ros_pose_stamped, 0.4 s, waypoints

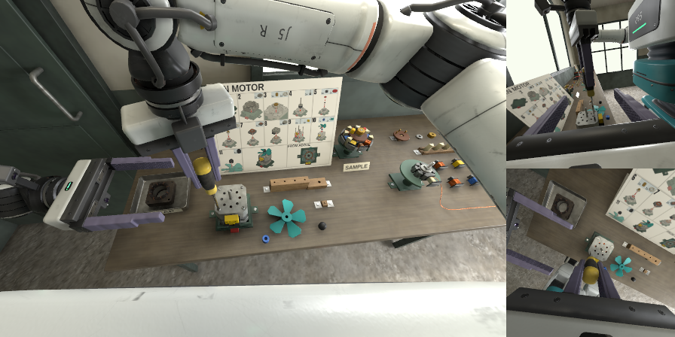R 339 87 1057, 0 0 -100, 41 -91 0, 29. L 328 177 1038, 9 -99 -6, -100 -9 0, 113. Base. Head -1 54. Camera 143 -2 1352, 59 -1 -81, -2 -100 0
right_pose: {position: {x: 0.3391, y: 0.0867, z: 1.0568}, orientation: {x: 0.977, y: 0.212, z: 0.002, w: 0.000}}
right_gripper: {position: 0.0286}
left_pose: {position: {x: 0.3275, y: 0.1771, z: 1.0381}, orientation: {x: 0.537, y: -0.490, z: 0.507, w: 0.463}}
left_gripper: {position: 0.1127}
base: {forward: 0.0000, left: 0.0000, turn_left: 0.000}
head: {pan: -0.017, tilt: 0.942}

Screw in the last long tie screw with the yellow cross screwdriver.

right_pose: {position: {x: 0.3391, y: 0.0847, z: 1.0548}, orientation: {x: 0.967, y: -0.254, z: 0.003, w: -0.002}}
right_gripper: {position: 0.0002}
left_pose: {position: {x: 0.3277, y: 0.1775, z: 1.0378}, orientation: {x: 0.535, y: -0.493, z: 0.507, w: 0.463}}
